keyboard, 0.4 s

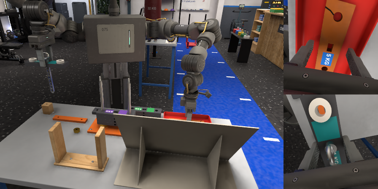R -414 265 856, 0 100 0, -16 0 -99, 50. L 238 551 854, 0 100 0, -14 0 -99, 70. Base. Camera 591, 1 44 90, 100 -1 0

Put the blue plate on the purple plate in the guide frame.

R> x10 L> a69 r50 w19
